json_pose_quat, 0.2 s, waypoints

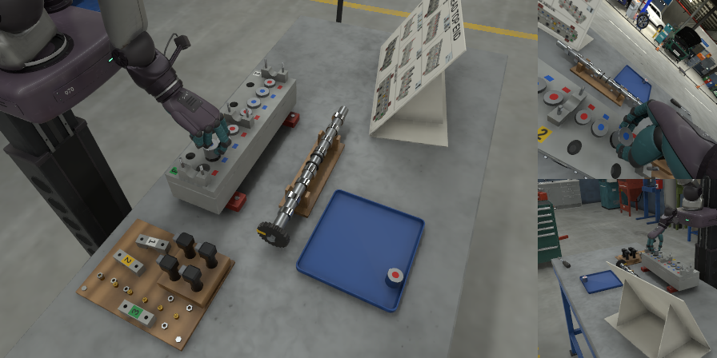R 368 75 996, 0 0 -100, 100 0 0, 26, tips 15 25 124, 24 65 126, 7 67 125, -11 43 56, -22 42 51. Base. Camera 764 -381 1568, -32 56 -76, 89 45 -5
{"arm": {"position": [0.368, 0.075, 0.996], "rotation": [0.001, -0.708, -0.707, -0.002], "gripper": 0.026, "thumb": [0.015, 0.025, 0.124], "index": [0.024, 0.065, 0.126], "middle": [0.007, 0.067, 0.125], "ring": [-0.011, 0.043, 0.056], "little": [-0.022, 0.042, 0.051]}, "base": [0.000, 0.000, 0.000]}

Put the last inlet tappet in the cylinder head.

{"arm": {"rotation": [0.001, -0.707, -0.707, -0.001], "gripper": 0.011, "thumb": [0.017, 0.043, 0.119], "index": [0.022, 0.056, 0.123], "middle": [0.006, 0.059, 0.122], "little": [-0.021, 0.041, 0.051]}}
